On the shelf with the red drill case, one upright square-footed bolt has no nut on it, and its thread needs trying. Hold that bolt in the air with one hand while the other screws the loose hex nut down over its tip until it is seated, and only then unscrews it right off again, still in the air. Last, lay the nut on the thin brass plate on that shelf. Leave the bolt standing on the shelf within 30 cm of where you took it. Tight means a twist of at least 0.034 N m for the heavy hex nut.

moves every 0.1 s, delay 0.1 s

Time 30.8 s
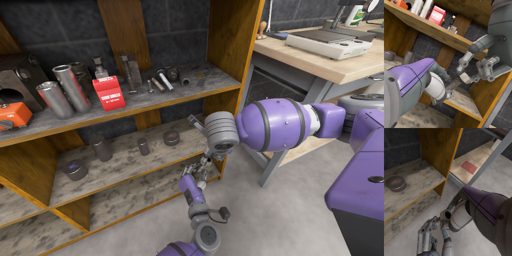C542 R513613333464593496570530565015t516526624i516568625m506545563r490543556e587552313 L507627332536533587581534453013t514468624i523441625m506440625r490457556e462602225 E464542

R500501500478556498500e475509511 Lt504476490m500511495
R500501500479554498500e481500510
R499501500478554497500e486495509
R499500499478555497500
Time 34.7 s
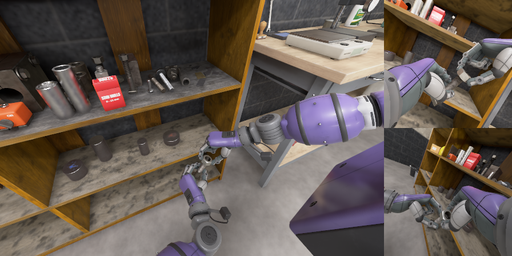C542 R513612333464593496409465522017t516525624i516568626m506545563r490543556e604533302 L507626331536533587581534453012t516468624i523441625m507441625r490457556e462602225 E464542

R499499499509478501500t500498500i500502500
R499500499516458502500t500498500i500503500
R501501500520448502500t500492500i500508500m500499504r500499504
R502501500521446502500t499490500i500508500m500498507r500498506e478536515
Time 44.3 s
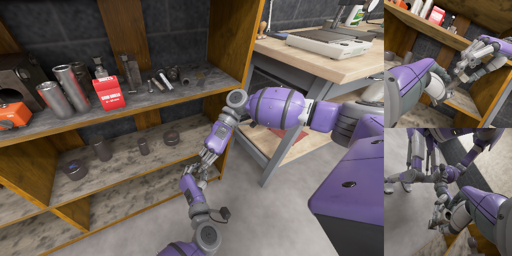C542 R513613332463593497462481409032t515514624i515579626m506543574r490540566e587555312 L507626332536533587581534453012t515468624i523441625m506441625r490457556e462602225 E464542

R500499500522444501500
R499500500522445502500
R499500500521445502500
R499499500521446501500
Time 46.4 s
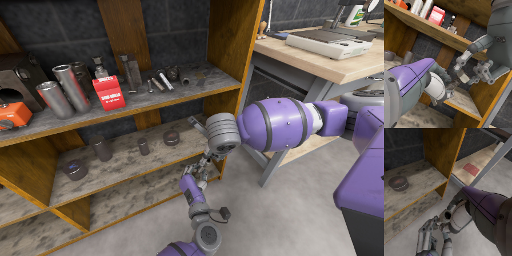C542 R513613333464593496562527573025t515519624i515574626m506543574r490540566e588549313 L507626332536533587581534453012t515468624i523441625m507441625r490457556e462602225 E464542

Rt500504500i500494500
Rt500504500i500494500
Rt500504500i500494500
Rt500501500i500497499
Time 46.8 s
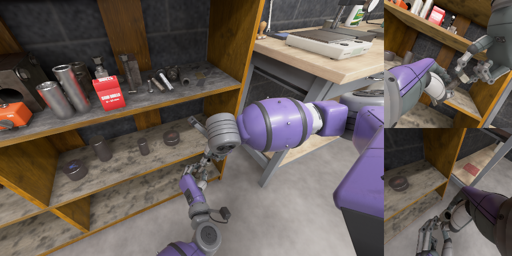C542 R513613333464593496562527573019t515522624i515568626m506543574r490540566e588549313 L507626332536533587581534453012t515468624i523441625m507441625r490457556e462602225 E464542

Rt500505499i501494498
Rt500509498i501490497m500500497r500500497
Rt501512497i502489497
Rm500500497r500500497
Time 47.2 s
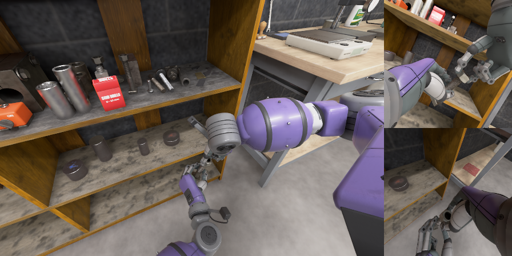C542 R513613333464593496562527573017t515523624i515567625m506544572r490540564e588549313 L507626332536533587581534453012t515468624i523441625m507441625r490457556e462602225 E464542

Ri502488497m500500497r500500497
Ri501488497m500500497
Rm500500497r500500497
R500500500499504500500
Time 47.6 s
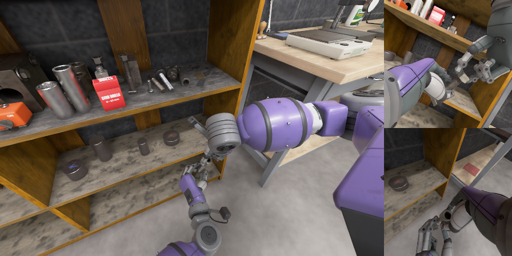C542 R513613333464593496562527573017t515523624i516566625m506544569r490540561e588549313 L507626332536533587581534453012t515468624i523441625m507441625r490457556e462602225 E464542

R500500500492522499500t501511498m500500497r500501497
R500500500484542498500
R500500500479553498500e473511513
R500500499478555498500t501512498m500501498r500501498
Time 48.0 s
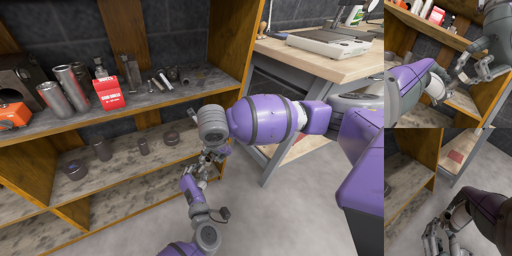C542 R513613333464593496585535540017t515523624i515566625m506544565r490541558e583552315 L507626332536533587581534453012t515468624i523441625m507441625r490457556e462602225 E464542

R500499499479555498500
R500499499478555498500
R500500499478555498500
R500500499479554497500
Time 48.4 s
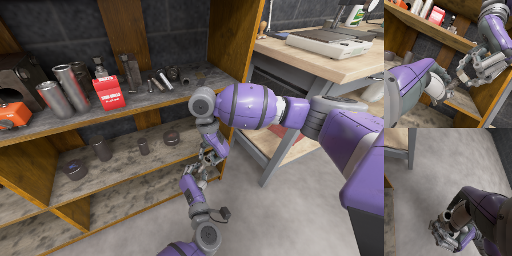C542 R513613333463593496585532458017t515523624i515566625m506545564r490542556e576556318 L507626331536533587581534453012t515468624i523441625m507441625r490457556e462602225 E464542

R499500499479554497500
R500500500479554498500 Lt504475490i499510496m498511494
R500500500479555498500e519497491
R500499500479555498500
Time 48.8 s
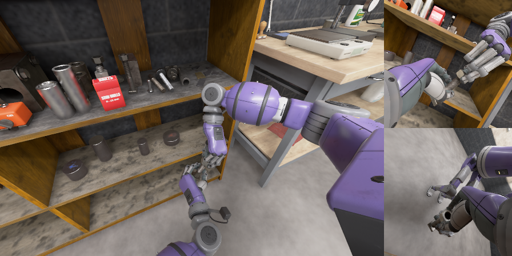C542 R513613332464593496530507405017t516523624i515566625m506545564r490542556e577558317 L507626331536533587581534453012t515468624i523441625m506441625r490457556e462602225 E464542

R500499500479556498500 Lm500510495
R500500500479555498500
R500500500479554499500
R500500500480554499500
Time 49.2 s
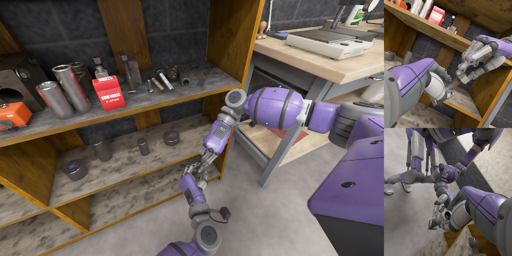C542 R512613332464593496453478414017t516523624i515566625m506545564r490542556e588555311 L507626332536533587581534453012t515468624i524441625m506441624r490457556e462602225 E464542

R500500500479554498500
R499500499479554498500
R499500499479555498500
R500500499481550498500
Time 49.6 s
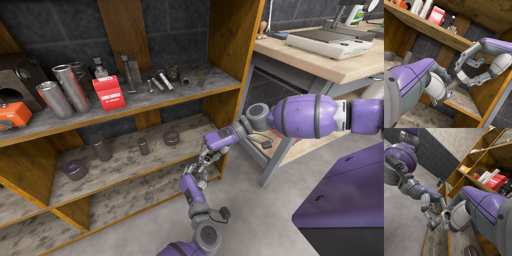C542 R512613333464593496409463481017t516523624i515566625m506545564r490542556e601544304 L507626332536533587581534453012t515468624i524441625m506441624r490457556e462602225 E464542

R501501499488533498500
R501501499495514499500
R500500499
hold
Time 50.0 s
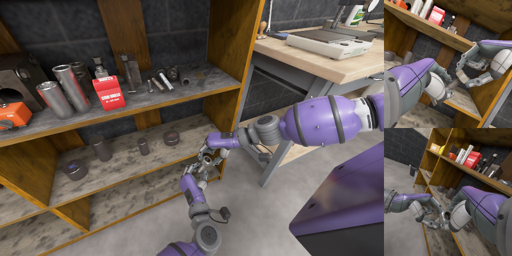C542 R512613333464593496409466523017t516523624i515567625m506545564r490542556e604535302 L507626332536533587581534453012t515468624i524441625m506441624r490457556e462602225 E464542

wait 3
Rt500506499i501494499m500500499
Rt500499500i500499500m499500500
Ri500501500m500500501
Rt500498500i500501500m500500501
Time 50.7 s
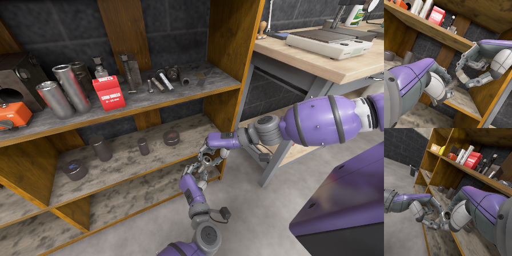C542 R512613333464593496409465522018t516523624i515567626m506545563r490542556e604534302 L507626331536533587581535453012t515468624i524441625m506441624r490457556e462602225 E464542

Rt500498500i500502500
Rt500497500i500502500
Rt500492500i500509500m500499503r500499504
Rt500494500i500510500m500500506r500499505
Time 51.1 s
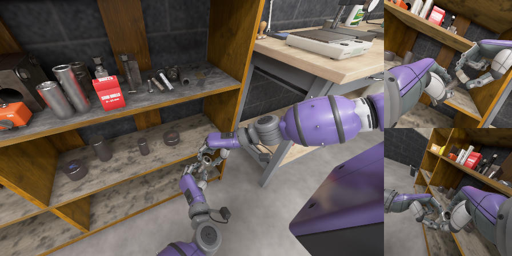C542 R512613333464593496409465522022t516520624i515570626m506545564r490542556e604534302 L507626331536533587581534453012t515468624i524441625m506441624r490457556e462602225 E464542

Rm500499507r500500506
Rm500500506r500499506
Rm500500504r500499505
hold
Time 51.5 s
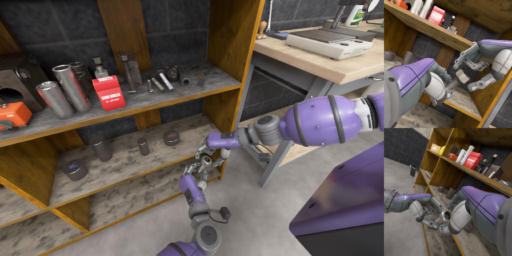C542 R512613333464593496409465522032t516515624i515579626m506543572r490541563e604534302 L507626331536533587581534453012t515468624i524441625m506441624r490457556e462602225 E464542

hold
Rt499500500m500500501
R500500500505488501500
R500499499513468502500
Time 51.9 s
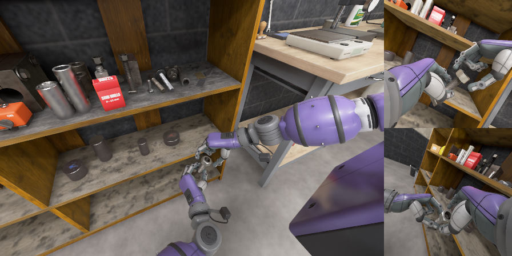C542 R512613333464593496409465521032t515514624i515580626m506544574r490540566e604534302 L507626331536533587581534453012t515468624i524441625m506441624r490457556e462602225 E464542

R500500500519452502500
R501501500521445501500e481536513
R502501500521445501500
R501500500521445502500
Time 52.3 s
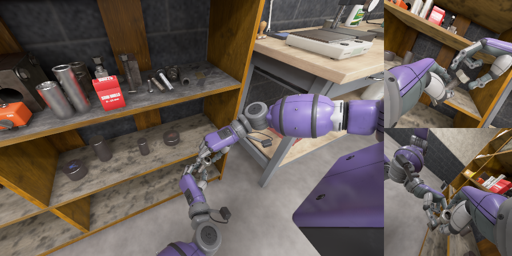C542 R512613333463593496415465461032t515514624i515580626m506544574r490540566e600545304 L507626331536533587581534453012t515468624i524441625m506441624r490457556e462602225 E464542

R500501500521446502500
R500500500521445502500
R500499500522445501500
R500499500522446501500
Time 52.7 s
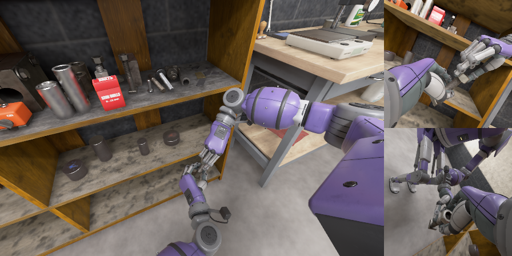C542 R513613332463593496480488403032t515514624i515580626m506544574r490540566e587556312 L507626331536533587581534453012t515468624i524441625m506441624r490457556e462602225 E464542

R499500500522445502500
R499500500521445502500
R499500500521444501500
R499499500521445501500
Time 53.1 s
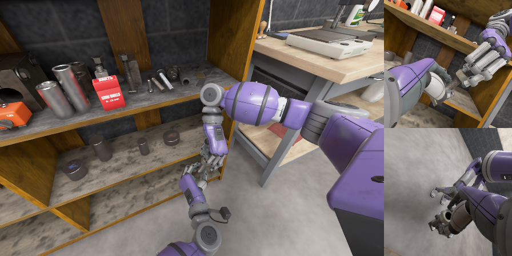C542 R513613333463593496555518418032t515514624i515580626m506544574r490540566e577558317 L507626331536533587581534453012t515468624i524441625m506441624r490457556e462602225 E464542

R500499500521446502500e500492503
R500500500522445502500
R500500500521447502500
R500500500521446502500
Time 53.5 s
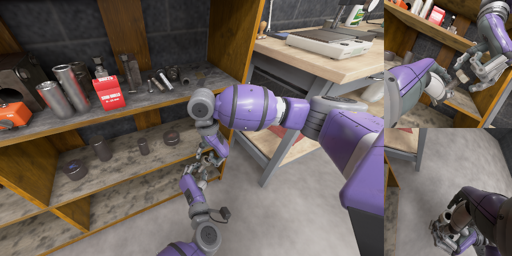C542 R513613333464593496593535488032t515514624i515580626m506544574r490540566e576556318 L507626331536533587581534453012t515468624i524441625m506441624r490457556e462602225 E464542

R500500500521445502500
R500500500521445502500
R500499500516457502500
R500499499509478501500
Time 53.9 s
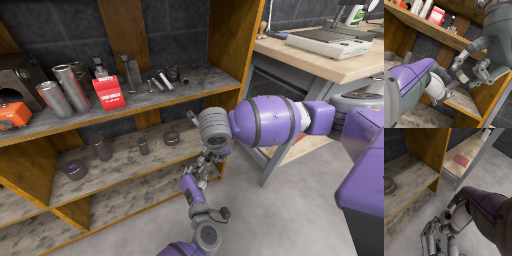C542 R513613333464593496570530565032t515514624i515580626m506544574r490540566e584552315 L507626331536533587581534453012t515468624i524441625m506441624r490457556e462602225 E464542

hold
hold
Li498511496m500510496
R500500501t500505500i500495500
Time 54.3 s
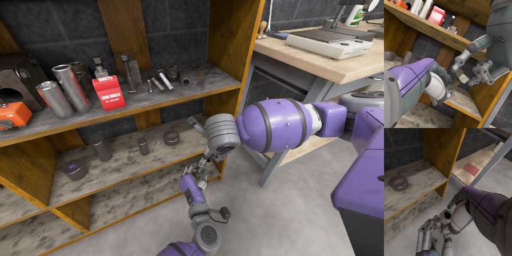C542 R513613333464593496562527573032t515514624i515580626m506544574r490540566e588550313 L507626331536533587581534453012t515468624i524441625m506441624r490457556e462602225 E464542

hold
R500500501t500505500i500494500
Rt500504500i500494500
Rt500504500i500494500
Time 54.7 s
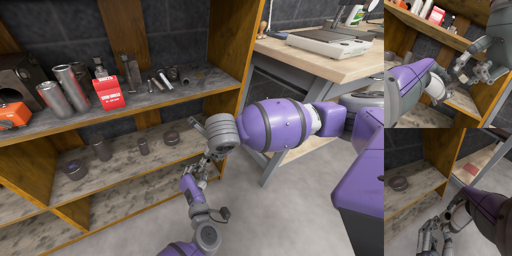C542 R513613333464593496563527573025t515519624i515574626m506544574r490540566e588550313 L507626331536533587581534453012t515468624i524441625m506441625r490457556e462602225 E464542

Rt500504500i500494500
Rt500504500i500494500
Rt500505500i500494500
Rt500501500i500498500
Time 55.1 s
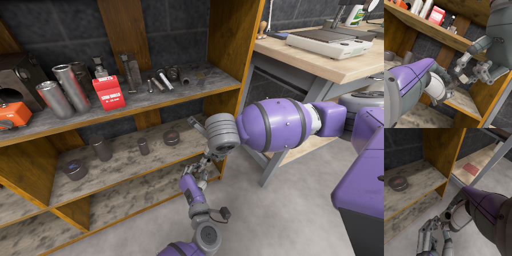C542 R513613333464593496563527573018t515522625i515568626m506544574r490540566e588550313 L507626331536533587581534453012t515468624i524441625m506441625r490457556e462602225 E464542

Rt501505499i501494498m500500499
Rt501510498i501490497m500500497r500500497
Rt501513497i501488496
Ri501489497m500500497r500500497
Rt501513497i502488497m500500497r500500497
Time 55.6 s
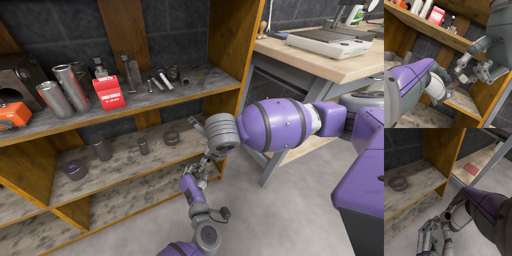C542 R513613333464593496563527573017t515523625i515566625m506544572r490540563e588550313 L507626331536533587581534453012t515468624i524441625m506441625r490457556e462602225 E464542

Rm500500497
Rm500500497r500500497
R501500500495511500500
R501500500487532499500m500500497r500501497
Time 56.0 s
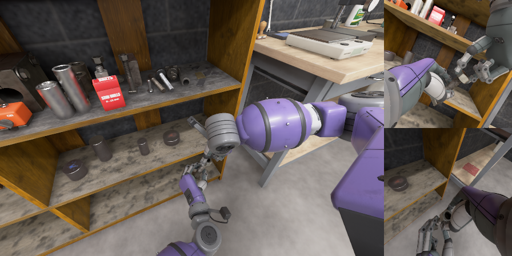C542 R513613333464593496563527573016t515524624i516566625m506544568r490540560e588550313 L507626332536533587581534453012t515468624i524441625m506441625r490457556e462602225 E464542

R500500500482548498500e473511513
R500500499479554497500m500500497r500501498
R500500499479555497500
R500500499479555498500m500501498r499501499
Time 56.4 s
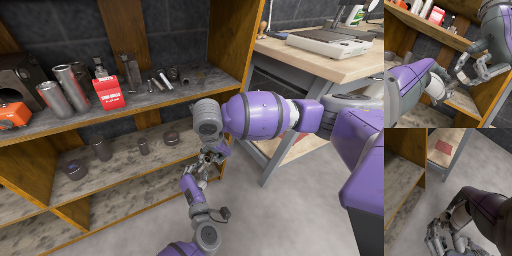C542 R513613333464593496591536520016t515524624i516566625m506544565r490541557e579554317 L507626331536533587581534453012t515468624i524441625m506441625r490457556e462602225 E464542

R500500499479554498500
R500500499478555498500
R499500499479554498500
R499500500479555498500
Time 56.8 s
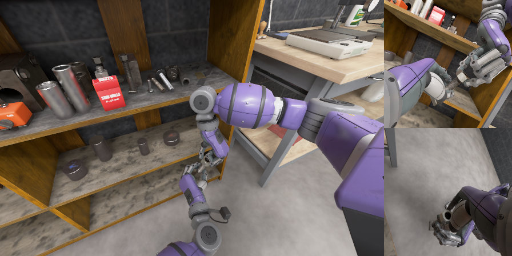C542 R513613332464593496576527440017t515524624i516566625m506545563r489542556e575558318 L507626331536533587581534453012t515468624i524441625m506440625r490457556e462602225 E464542

R500499500479554498500
R500499500479555498500e521496490
R500500500479554498500
R500500500479555498500
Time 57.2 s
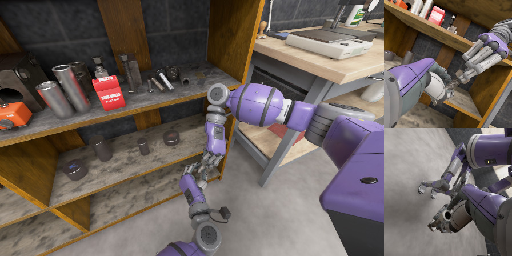C542 R512613332464593496510499401017t515524624i516566625m506545563r489542556e580558315 L507626332536533587581534453012t515468624i524441625m506440625r490457556e462602225 E464542

R500500500479555498500
R500499500480554498500
R500500500479555498500
R500500500479555498500
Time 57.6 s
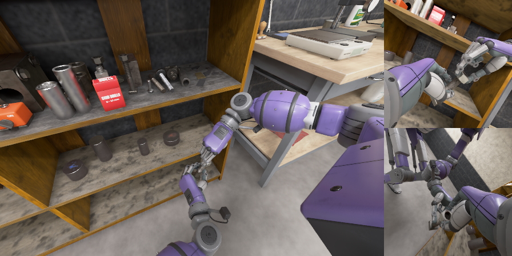C542 R512614333464593496438473427017t515524624i516566625m506545563r489542556e593553308 L507626332536533587581534453012t515468624i524441625m506441625r490457556e463602225 E464542

R499500500480554498500
R499499500480554499500
R500500499484543499500
R501501499492522498500
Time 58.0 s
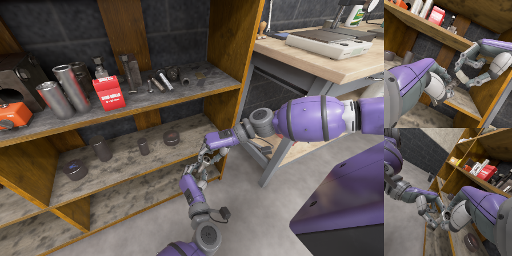C542 R512613333463593496407463501017t515524624i516566625m506545563r489542556e603539302 L507626332536533587581534453012t516468624i524441625m506441625r490457556e462602225 E464542

R500501499
R500500499500500500500
hold
hold
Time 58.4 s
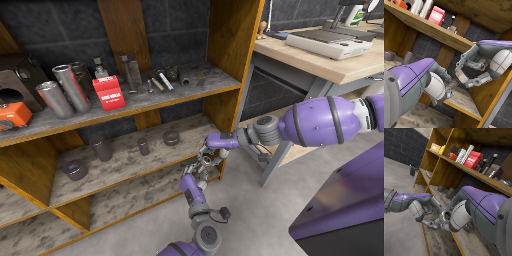C542 R512614333464593496409465522017t515524624i516566625m506545563r489542556e604535302 L507626332536533587581534453012t516468624i524441625m506441625r490457556e462602225 E464542

hold
Rt500506499i500494499
Rt500499500i500499500
Ri500501500
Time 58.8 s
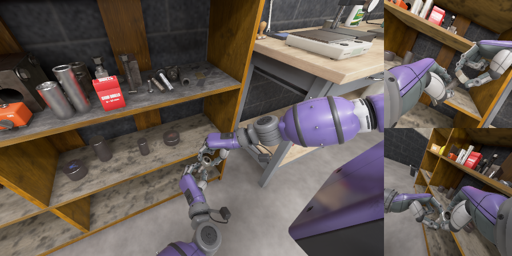C542 R512614333464593496409465522017t515524624i515567626m506545563r489542556e604535302 L507626332536533587581534453012t516468624i524441625m506441625r490457556e462602225 E464542

Rt500498500i500501500
Rt500498500i500502500
Rt500497500i500502500
Rt500492500i500510500m500499504r500499504
Ri500510500m500499507r500499505
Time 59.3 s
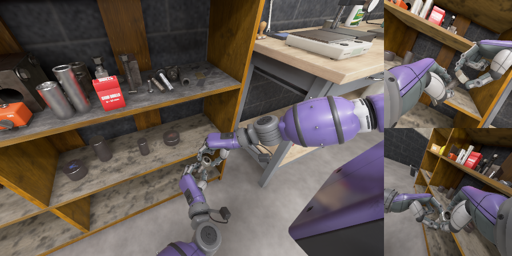C542 R512614333464593496409465522022t515520624i515570626m506545563r489542556e604535302 L507626332536533587581534453012t515468624i524441625m506441625r490457556e462602225 E464542

Rt500496500m500498507r501499505
Rt500499500m500500506r501499505
Rm500500504r500499505 Lt505476490i498512495
hold
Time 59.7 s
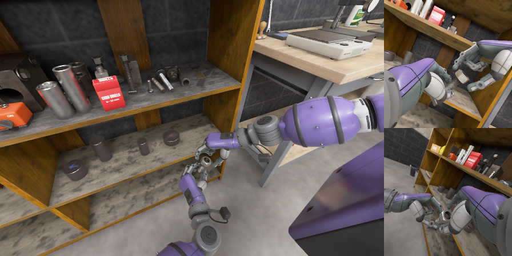C542 R512614333464593496409465522032t515514624i515579626m506543571r490541562e604535302 L507626332536533587581534453012t515468624i524441625m506441625r490457556e462602225 E464542

Rm500500502r500500502
R501500500
R500500500505488501500
R500500499513468502500
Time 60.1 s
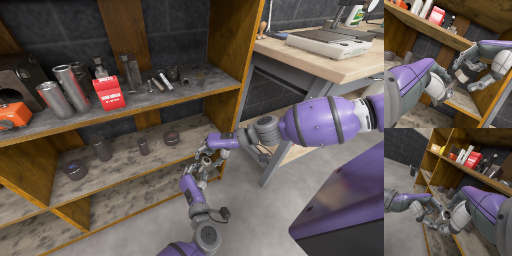C542 R512614333464593496409465522032t515514624i515579626m506543574r490540566e604535302 L507626332536533587581534453012t516468624i524441625m506441625r490457556e462602225 E464542

R500501500519452502500
R501501500521446501500e481537512
R501501500521445501500
R501499500522444502500
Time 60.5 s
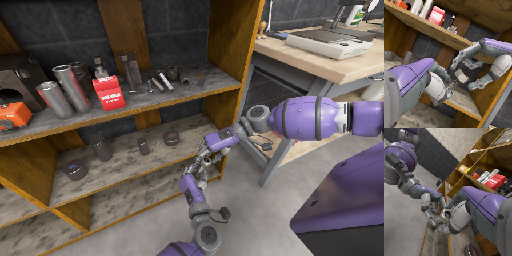C542 R512614333463593496414465462032t515514624i515579626m506543574r490540566e600546304 L507626332536533587581534453012t516468624i524441625m506441625r490457556e462602225 E464542

R501500500521445502500
R500500500521445501500
R499500500521445501500
R500499500522444502500
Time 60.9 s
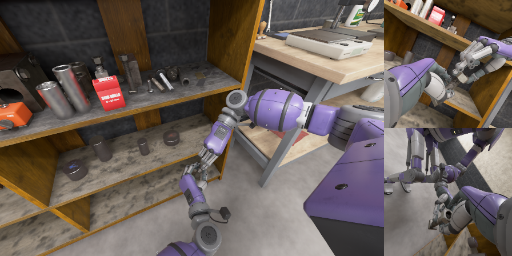C542 R513614332463593496470484406032t515514624i515579626m506543574r490540566e586557311 L507626332536533587581534453012t516468624i524441625m506441625r490457556e462602225 E464542

R500499500522445502500
R499499500522445502500
R499500500521446501500
R500500500522444501500e494488508
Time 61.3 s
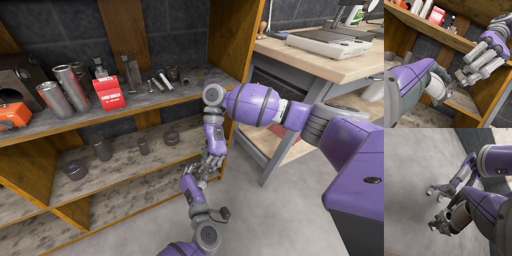C542 R513614333463593496546515412032t515514624i515580626m506543574r490540566e576559316 L507626332536533587581534453012t516468624i524441625m506441625r490457556e462602225 E464542

R500500500521445502500
R500499500521446502500
R500500500521447502500e511490498
R500500500521445502500
